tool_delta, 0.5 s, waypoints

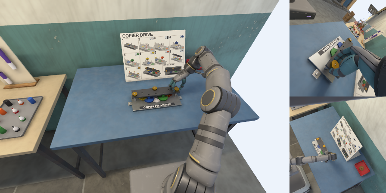R 182 498 532, 0 100 0, -97 0 -24, 30, tips 13 18 105, 20 60 106, 6 61 105. Base. Head -9 47. Camera 573, 0 73 69, 100 0 0

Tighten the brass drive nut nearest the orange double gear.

R500500500499500532477t501517496i499489498m500492498 B500500500
